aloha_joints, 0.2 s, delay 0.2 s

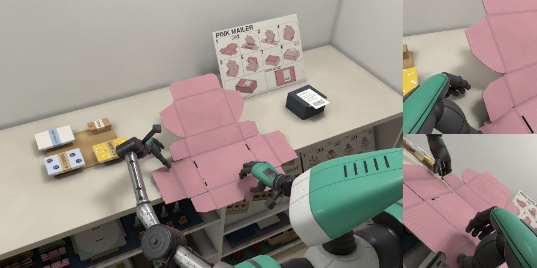R joints 91 48 -81 132 12 -70 77, 566 -30 810, 49 15 -86, 82 24 51, 40, tips 15 19 124, 21 74 125, 4 74 125, -13 75 122, -27 77 109. L joints 97 30 -49 45 87 -69 12, 772 198 841, -13 -59 -80, -99 11 9, 88, tips 15 4 125, 21 -99 126, 4 -98 126, -12 -99 122, -28 -99 105. Torso joints 86. Base. Camera -242 546 1890, 67 -33 -66, -42 -91 2
[1.697, 0.521, -0.853, 0.785, 1.522, -1.201, 0.216, 0.91, 0.015, 0.004, 0.125, 0.021, -0.099, 0.126, 0.004, -0.098, 0.126, -0.012, -0.099, 0.122, -0.028, -0.099, 0.105, 1.587, 0.839, -1.417, 2.303, 0.201, -1.213, 1.337, 0.42, 0.015, 0.019, 0.124, 0.021, 0.074, 0.125, 0.004, 0.074, 0.125, -0.013, 0.075, 0.122, -0.027, 0.077, 0.109, 0.086, 0.000, 0.000, 0.000]

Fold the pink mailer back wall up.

[1.690, 0.450, -0.835, 0.757, 1.552, -1.239, 0.228, 0.91, 0.015, 0.004, 0.125, 0.021, -0.098, 0.126, 0.004, -0.098, 0.125, -0.012, -0.099, 0.122, -0.028, -0.099, 0.106, 1.587, 0.839, -1.417, 2.303, 0.199, -1.213, 1.337, 0.43, 0.015, 0.017, 0.124, 0.021, 0.074, 0.125, 0.004, 0.075, 0.125, -0.013, 0.075, 0.122, -0.027, 0.077, 0.109, 0.086, 0.000, 0.000, 0.000]
